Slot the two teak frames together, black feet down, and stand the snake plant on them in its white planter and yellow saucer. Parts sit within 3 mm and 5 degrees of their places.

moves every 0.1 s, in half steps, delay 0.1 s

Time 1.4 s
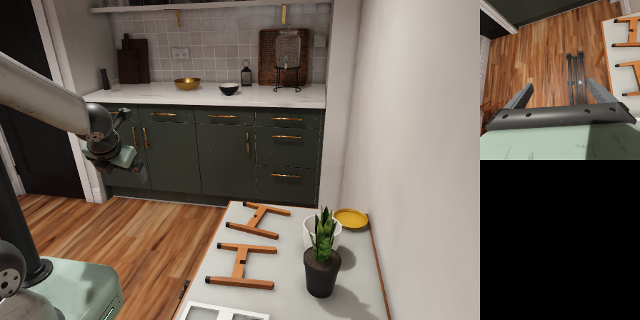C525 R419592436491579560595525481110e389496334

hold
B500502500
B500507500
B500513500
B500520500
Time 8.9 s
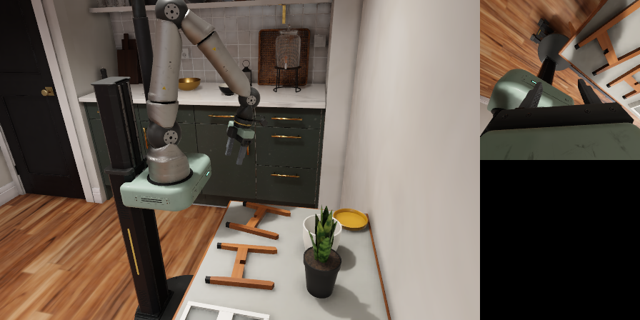C525 R491625514472596493544506410071e453498517

R538536403489548495500
R535536403492550496488
R534536401495548496500
R532534402498544497500
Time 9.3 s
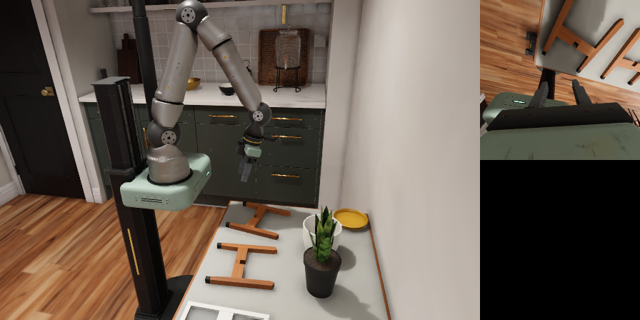C525 R498632493473596497509500400048e469503517

R531534401501536497500
R528534400501526497500
R525534400499514498500
R524534401500504500497
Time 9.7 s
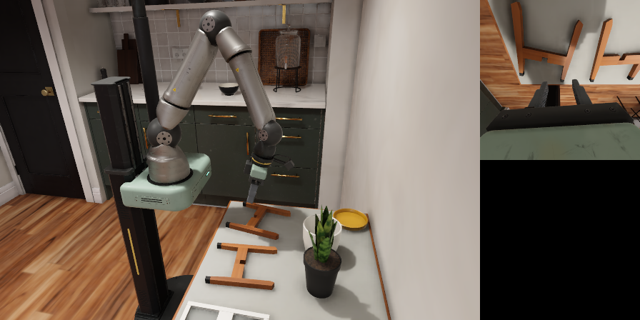C525 R504639474474596504486500401048e482510511

R522534402500500500497
R519532409
R513526430
R507520454
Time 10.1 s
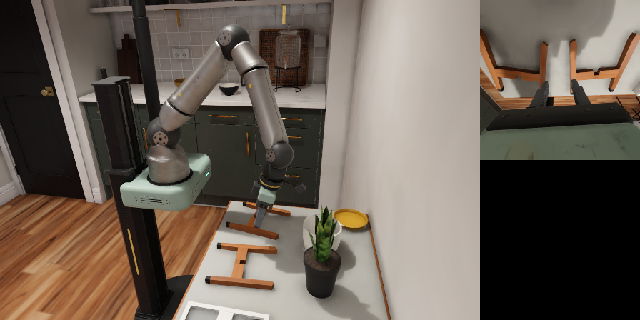C525 R509646453474596505484500401045e495520499

R503514473
R500510486
hold
hold
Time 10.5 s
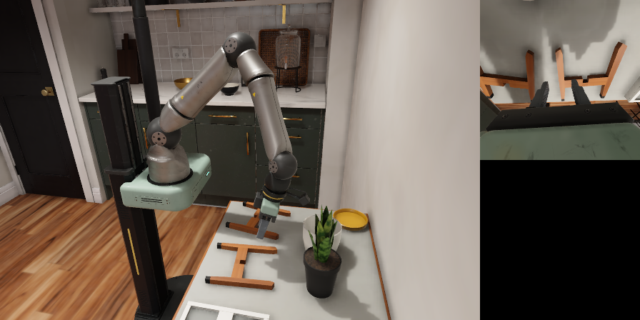C525 R510650446474596504484500401045e499524494

R502500499
R502500499
hold
hold
R491526501
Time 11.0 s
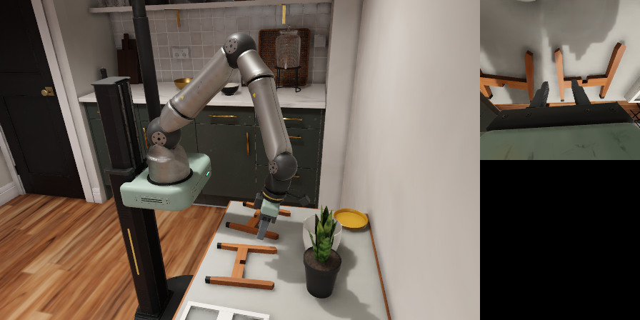C525 R510650445474596504484500401045e499524494

R484556501
R483568500
R484562501
R487546502
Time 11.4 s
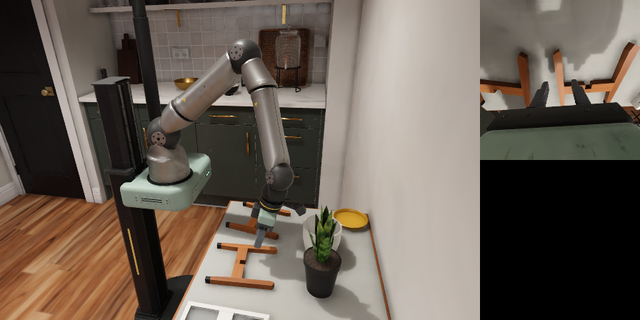C525 R507661446474596504484500401045e504531490

R491528501
R496512501
hold
hold
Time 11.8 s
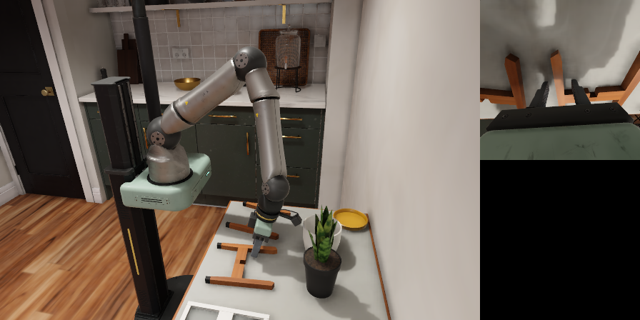C525 R505667446474596504484500401045e505533488

R502500499500500500460
R500500500500500500460
R500500500500500500472
hold
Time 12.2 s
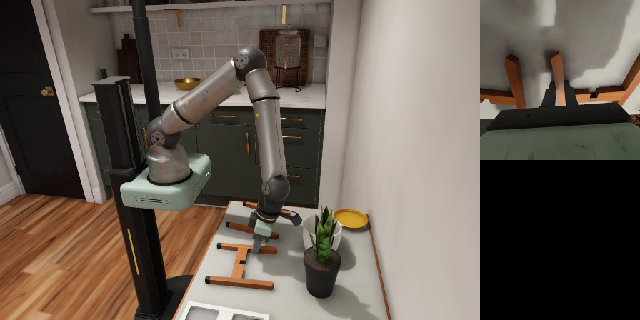C525 R505667446474596504484500401015e505533488

hold
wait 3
R500478500501498494500e479476495
R502454499503494491500e457452494
R502432496507486478500e429430481
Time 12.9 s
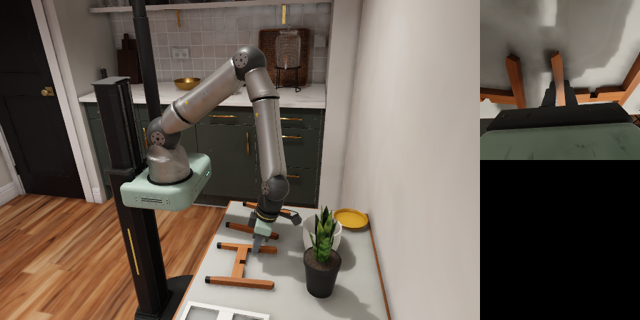C525 R505664446477597505485501401015e501528487

R504422495513478466500
R502420492516478460500
R500428493516482457500
R500434493515484455500
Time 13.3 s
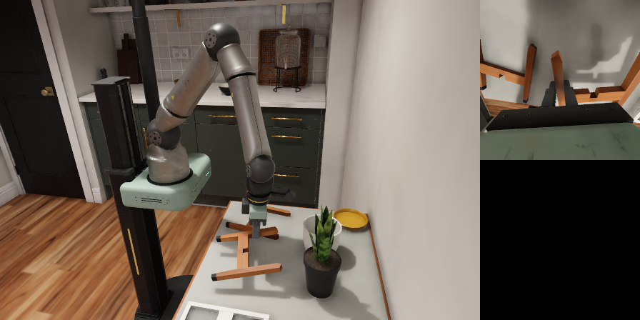C525 R506649445497599511500511401015e484515481

R497440492514486454500
R498448494515488451500
R499454496515490451500
R498460497512494450500
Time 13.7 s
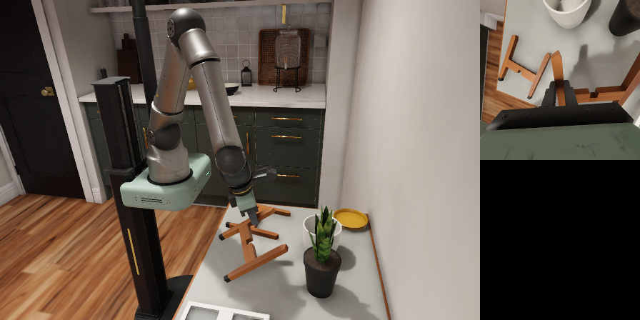C525 R505635443533591524518519403015e459506472

R497468499511496449500
R496474498508498448500
R496480498506500449500
R497488499505502448500
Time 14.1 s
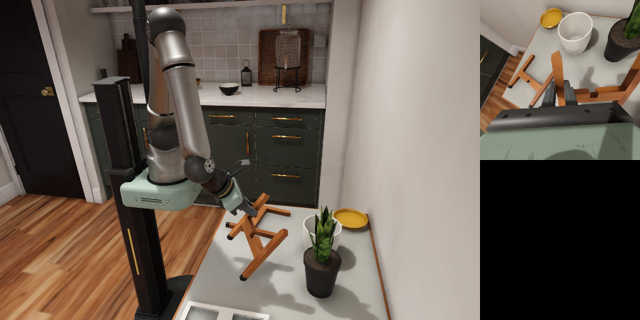C525 R505628443564571531528516405015e450508464

R496498501504502449500
R494508499500502451500
R496516501500504454500
R498520501499504464500
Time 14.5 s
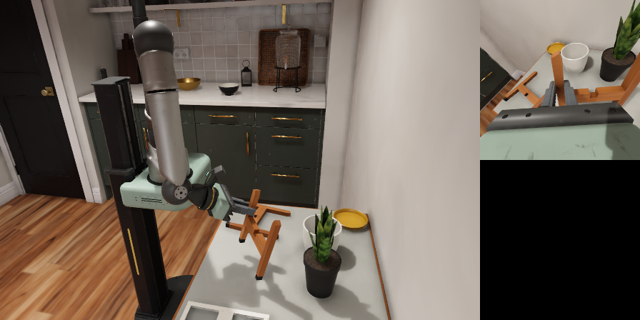C525 R504628443586541530530507405015e445519446

R500522500497502475500
R501516502497500485500
R500512500500500493500
R498506501501500497500
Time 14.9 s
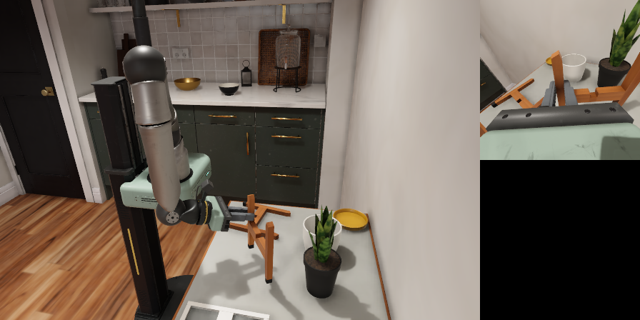C525 R504632443592527529530500405015e444526438

hold
hold
hold
hold
R502514499497500499500
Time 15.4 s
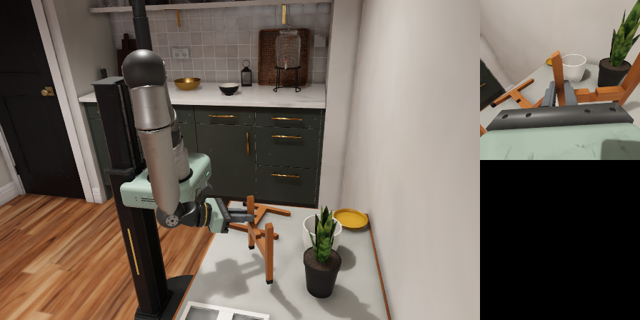C525 R504633443592526529530500405015e444528437

R503528501
R503526501
R500516500
hold
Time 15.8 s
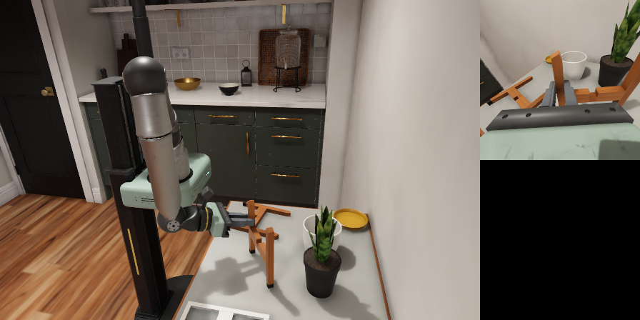C525 R504637443592526529530500405015e445532434

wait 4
R500500500
hold
hold
hold
R500500500500500500523
R499502498
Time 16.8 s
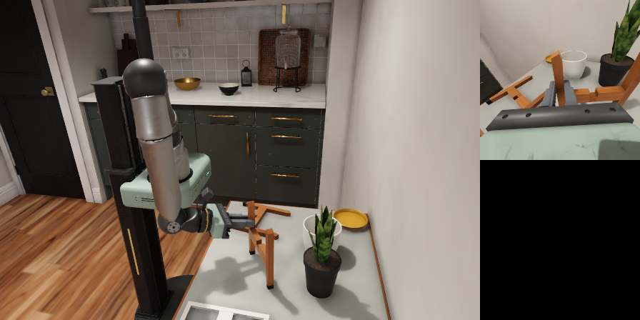C525 R504638443592526529530499404015e445532433

hold
hold
hold
hold
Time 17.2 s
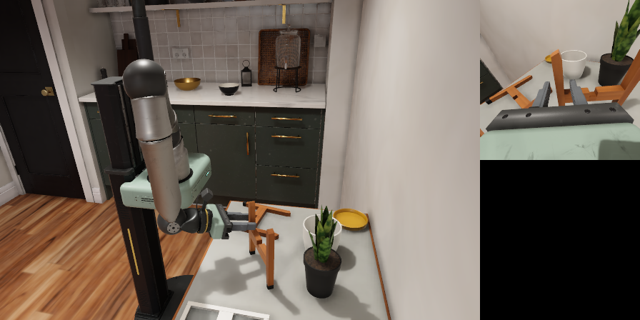C525 R504638443592526529530499405038e445533433

hold
hold
hold
R496498498
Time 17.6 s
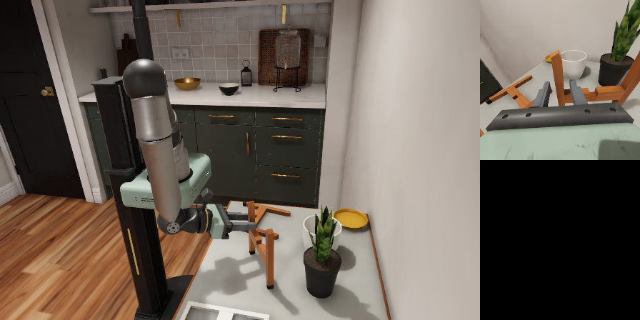C525 R504638443592526529530499404038e445533433

R478494493501500502500
R458486488502500503500
R450466491511498509500
R452446501519494516500
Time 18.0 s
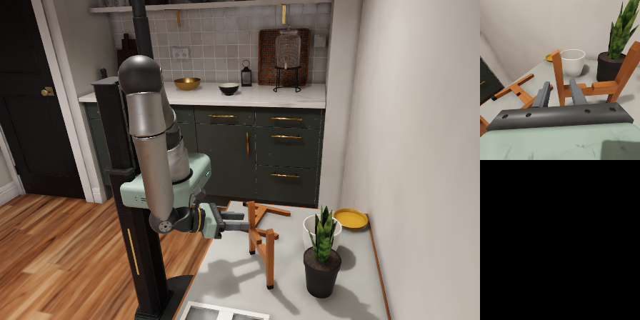C525 R496634441591528530530504405038e441528436

R464424515523492526500
R478410528524490535500
R500416542520490542500
R520432550513490547500
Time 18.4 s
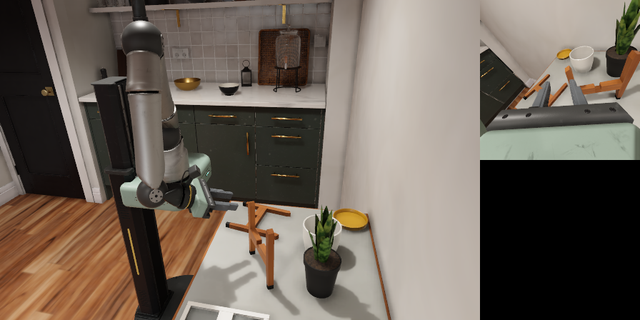C525 R491616447580544541532527409038e442508460

R540456555508492550500
R552478557504494551500
R560498556499496552500
R564512553496498551500
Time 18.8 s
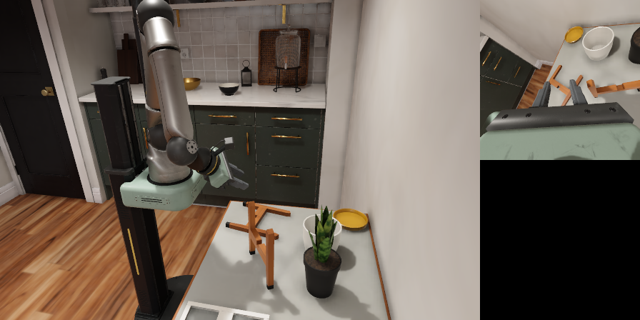C525 R500610457559566546524540412038e444500479

R568528553495502552500
R570538551493504553503
R570548549490504553500
R571554546489506551500
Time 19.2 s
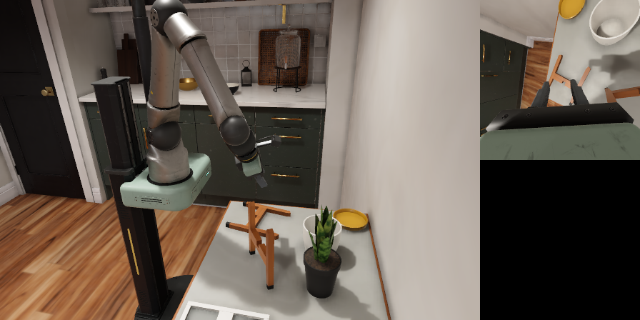C525 R517619470524588541504542409041e456501485

R570560544488508550500
R567562544488510550504
R564566543488512550500
R561568538488512550500
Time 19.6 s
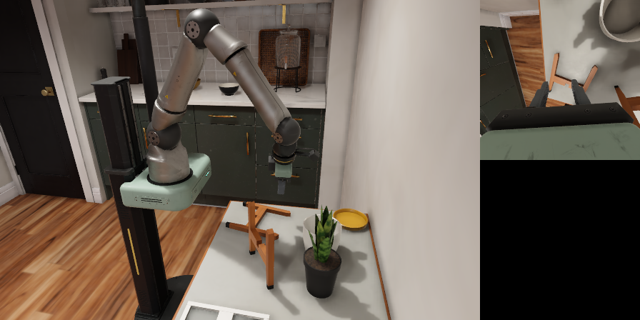C525 R530630478496594534487533407045e474508485

R554568536488512550500
R547566533487514548500e619596556
R536560531487514548500e607602570
R525550526488514545500e591604578
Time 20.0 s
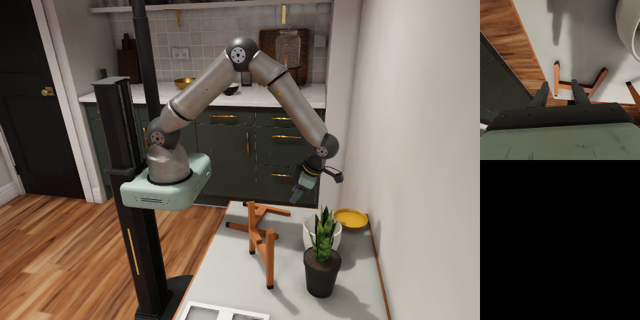C525 R542645486463589528468516407045e501526492

R512536514490512534500e563586573
R504520509493508522500e538562559
R499508506496504512500e521538537
R499504503497502507500e510520522
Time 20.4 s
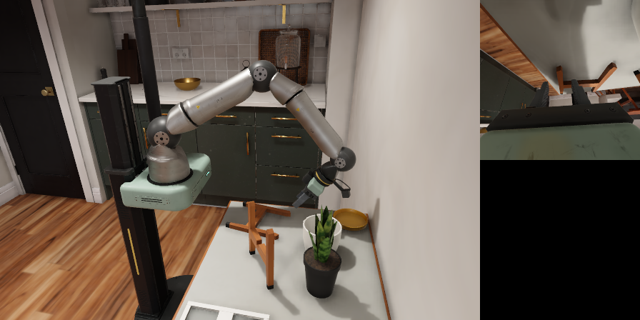C525 R544652489445579526459501409045e516547509

R498502501
hold
hold
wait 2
R481524508501500502500e506514523
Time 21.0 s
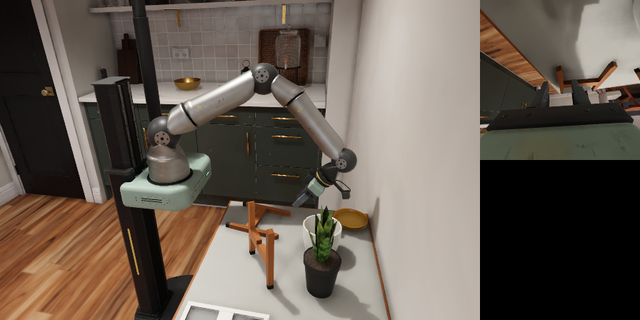C525 R544652489444579525458500409045e517548510

R464546515e509526545
R460554520e509528548
R463552516e506522530
R472540512
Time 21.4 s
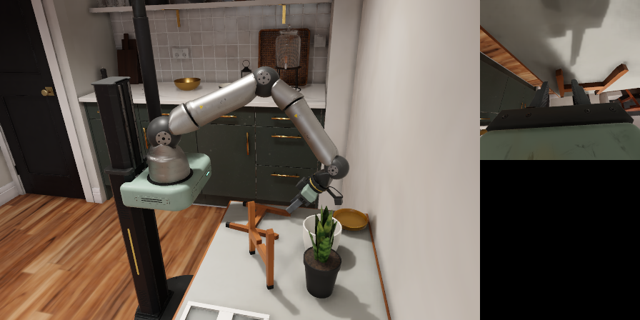C525 R537661493444578526458500409045e519553518

R483522507
R493508505
hold
hold
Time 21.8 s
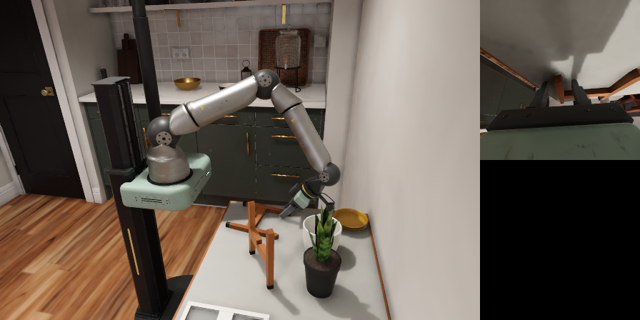C525 R534666494444578526458500409045e519554519

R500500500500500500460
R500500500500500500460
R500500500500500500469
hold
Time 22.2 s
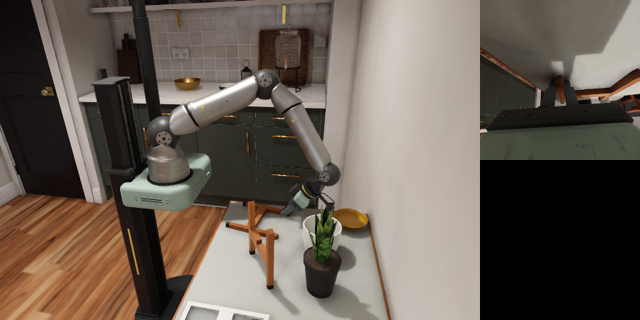C525 R534666494444578526458500409015e519554519

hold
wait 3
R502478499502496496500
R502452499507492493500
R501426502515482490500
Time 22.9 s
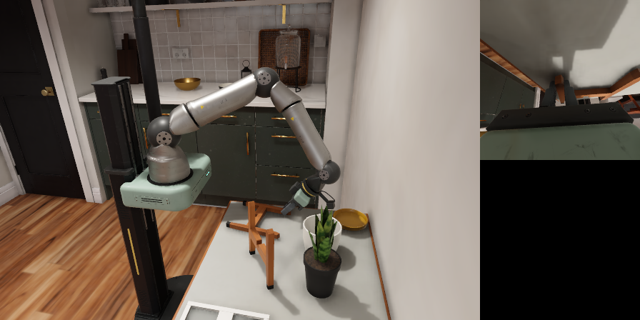C525 R534661494445580526461503408016e517549519

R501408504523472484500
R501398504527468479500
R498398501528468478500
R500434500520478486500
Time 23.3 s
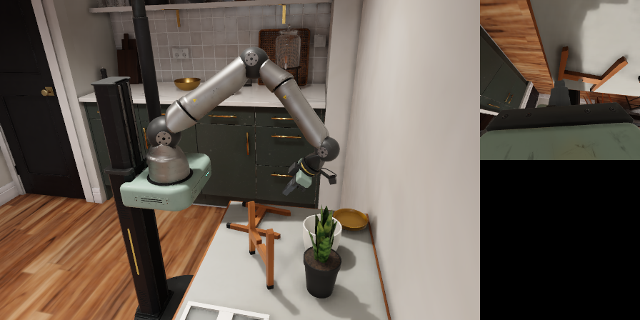C525 R534640495451582530485525404000e506532515

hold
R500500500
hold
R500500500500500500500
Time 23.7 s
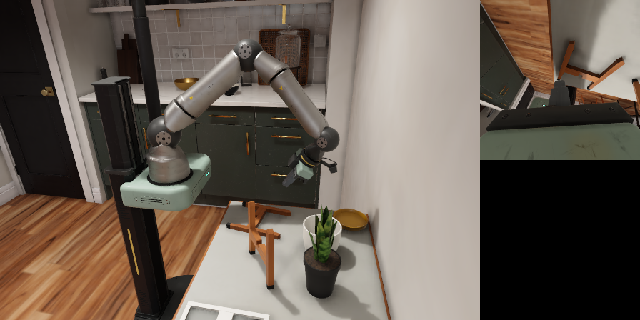C525 R534637495452582530489529405000e505530515

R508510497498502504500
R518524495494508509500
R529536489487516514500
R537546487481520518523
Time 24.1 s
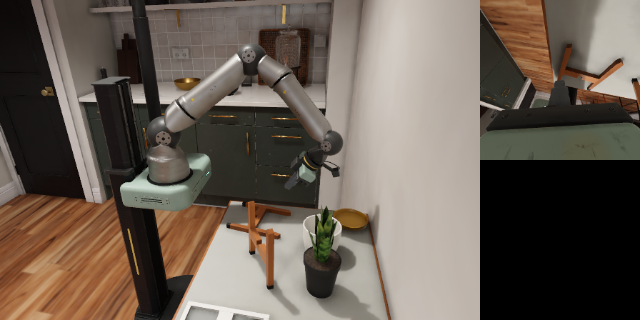C525 R537640494449581530484525405000e508533515

R537546487478522518500
R529542489479520515537
R515530494482516510500
R508522497486512505500
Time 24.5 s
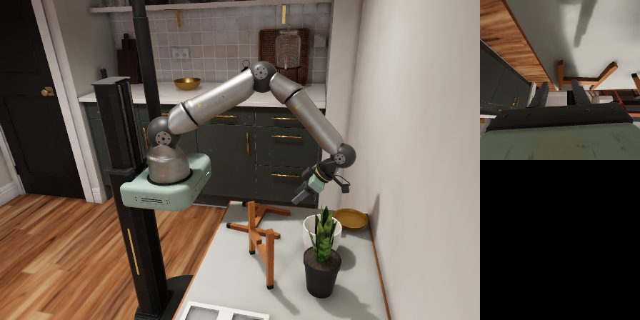C525 R544650491443578525466505406046e517549516

R502512499490508502500
R498508501494504502500
hold
hold
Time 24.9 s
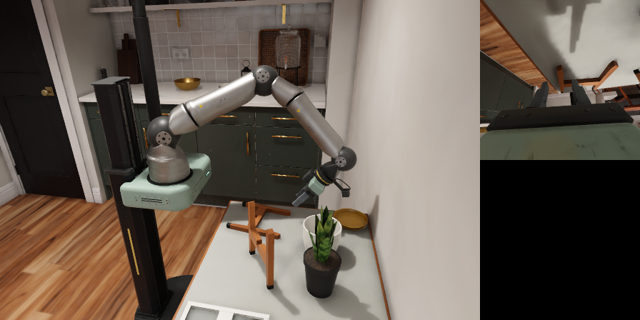C525 R544652491443579524462500408046e518551517

hold
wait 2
R482522505
R466546511
R460556516
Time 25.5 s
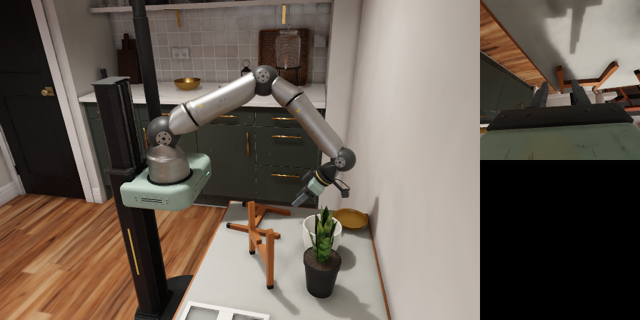C525 R541655492443579524462500408046e518552518

R463552516500502500500
R472538512
R485522506
R492510503
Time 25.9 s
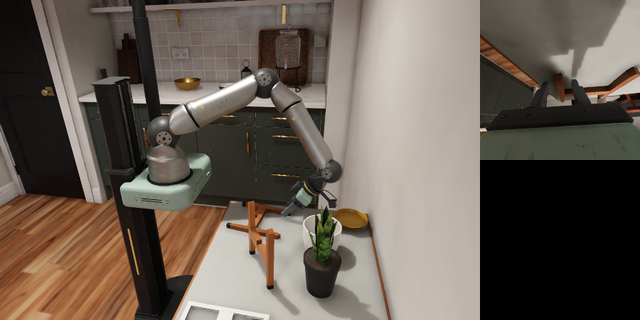C525 R534665495443579524461500408046e519554520

hold
hold
R502498499500500500460
R500498500500500500460
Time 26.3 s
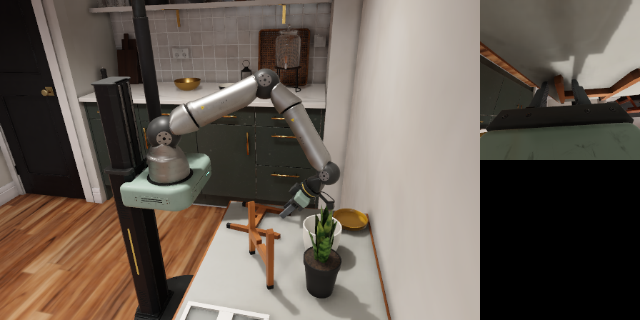C525 R534666495443579524461500408046e519554520

R500500500500500500460
hold
hold
hold
R500478500502496499500
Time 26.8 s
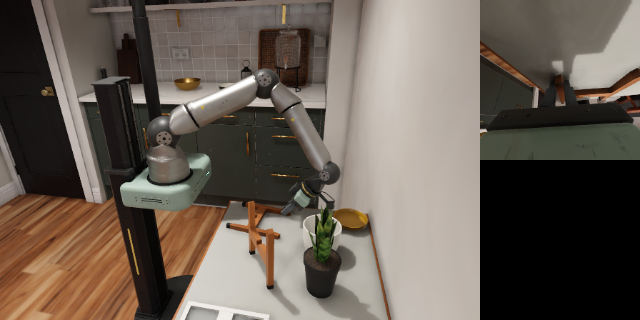C525 R534666495443579524461500408015e519554520

R503454501505492497500
R505428504512480492500
R509410506521468488500
R508398504526464485500
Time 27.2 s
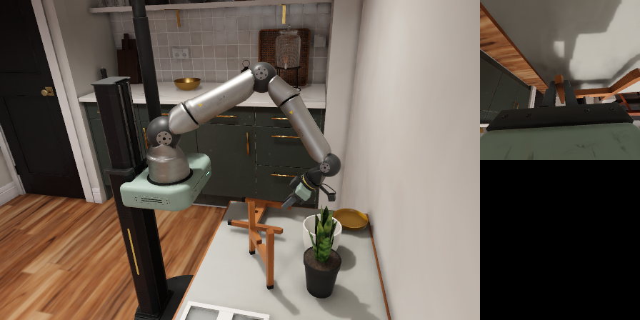C525 R535654495445580523472508404015e513542520

R506396501527464483500
R504398495529464482500
R500400490529464482500
R496404481529466482500
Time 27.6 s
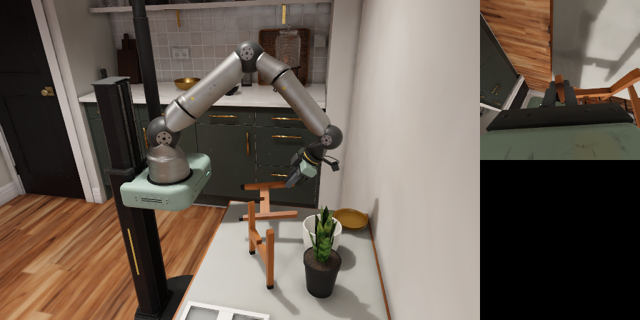C525 R536631495450583525502531405015e502526515

R490410475531466481500
R484416467531468481500
R480422460531468481500
R476428455531468478500
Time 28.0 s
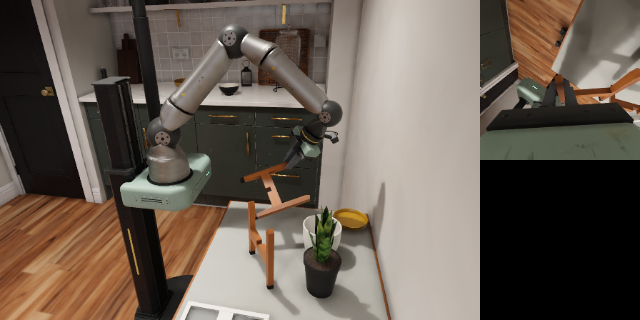C525 R534614490454583531528547416015e493517509

R474436448531470478500
R467442442531470478500
R464448437532470476500
R459456431531472474500
